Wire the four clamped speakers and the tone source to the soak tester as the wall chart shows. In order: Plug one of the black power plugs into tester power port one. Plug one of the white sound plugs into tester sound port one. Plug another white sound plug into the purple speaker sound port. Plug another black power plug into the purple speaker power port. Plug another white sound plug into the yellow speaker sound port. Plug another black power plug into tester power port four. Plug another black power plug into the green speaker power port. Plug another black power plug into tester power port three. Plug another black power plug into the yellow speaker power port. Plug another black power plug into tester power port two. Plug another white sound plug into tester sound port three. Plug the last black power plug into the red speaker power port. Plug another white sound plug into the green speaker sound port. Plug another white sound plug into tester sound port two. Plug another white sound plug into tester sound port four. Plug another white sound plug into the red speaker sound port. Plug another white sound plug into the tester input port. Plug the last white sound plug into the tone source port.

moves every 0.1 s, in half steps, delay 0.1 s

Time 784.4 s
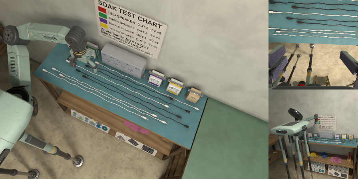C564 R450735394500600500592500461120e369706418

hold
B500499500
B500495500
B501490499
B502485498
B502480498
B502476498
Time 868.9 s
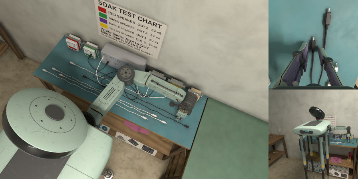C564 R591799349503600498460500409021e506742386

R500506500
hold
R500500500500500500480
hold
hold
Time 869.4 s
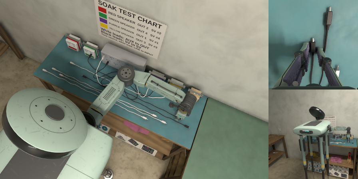C564 R591801349503600498460500409018e506742387

hold
hold
hold
hold
hold
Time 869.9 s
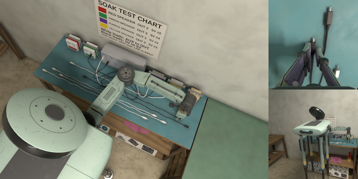C564 R591801349503600498460500409010e506742387

hold
hold
R496482503
R493460505500496500500
R490446512500476500500
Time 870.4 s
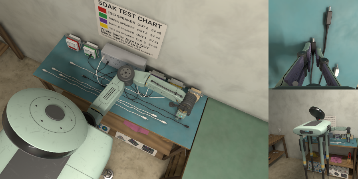C564 R591799350503600498460500408010e506742387

R489444518500456500500e484462502
R488454528500440500500e479464505
R487462536500430500500e479470505
R486474541500426500500e477478508
R486480543500428500500e477480508
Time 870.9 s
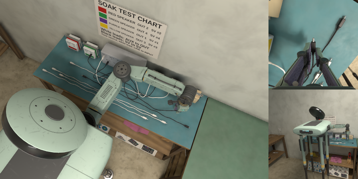C564 R588787356504600500507500400010e502734388

R487484545500428500500e475482508
R487488547500428500500e479482505
R487496547500426500500e481484505
R487504547500428500500
R490518542500430500500
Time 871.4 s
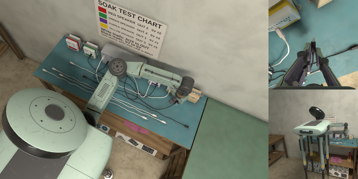C564 R584784368503600502567500426010e496729390

R494528539502434500500
R499528535502456500500
R505518530500478500500e500502500
R510510527500490500500
R510506523
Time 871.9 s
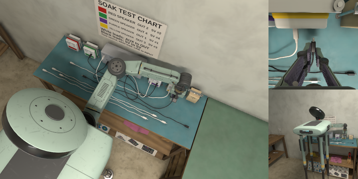C564 R584789378502600504591500459010e494731391

R506502515
hold
hold
hold
R500502502
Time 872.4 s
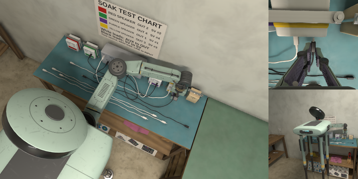C564 R585790380502600504591500459010e495731391

R503502504
R503502508
R505500509
R506500511
R506500511
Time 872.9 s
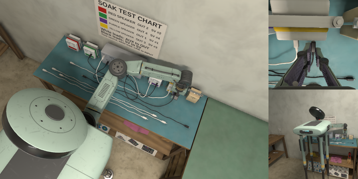C564 R586790382502600504591500459010e495732391

R506500511
R506500513
R509500517
R509500517
R509500517
